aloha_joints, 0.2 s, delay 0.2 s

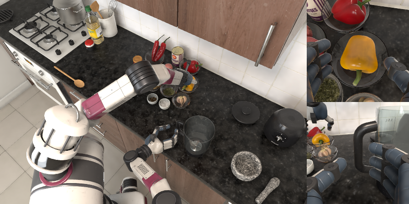R joints 89 -14 59 105 -9 85 25, 451 250 136, 82 57 -7, 58 -82 5, 35, tips 0 -27 145, 23 25 146, 0 25 146, -23 25 146. L joints 126 4 -30 91 128 9 -3, 591 579 117, 32 59 -74, 81 -58 -11, 82, tips 0 51 145, 23 -49 147, 0 -49 147, -23 -49 147. Torso joints 263. Camera 368 -301 1175, 1 58 -82, 99 -11 -6
[2.200, 0.070, -0.528, 1.597, 2.229, 0.153, -0.050, 0.65, 0.000, 0.051, 0.145, 0.023, -0.049, 0.147, 0.000, -0.049, 0.147, -0.023, -0.049, 0.147, 1.556, -0.242, 1.035, 1.832, -0.148, 1.492, 0.438, 0.28, 0.000, -0.027, 0.145, 0.023, 0.025, 0.146, 0.000, 0.025, 0.146, -0.023, 0.025, 0.146, 0.263]

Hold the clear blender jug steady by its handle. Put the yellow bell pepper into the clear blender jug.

[2.141, 0.299, -0.328, 1.391, 2.199, 0.352, -0.250, 0.66, 0.000, 0.050, 0.146, 0.023, -0.049, 0.147, 0.000, -0.049, 0.147, -0.023, -0.049, 0.147, 1.500, -0.242, 1.065, 1.702, -0.183, 1.381, 0.412, 0.28, 0.000, -0.027, 0.144, 0.023, 0.025, 0.146, 0.000, 0.026, 0.146, -0.023, 0.026, 0.146, 0.263]
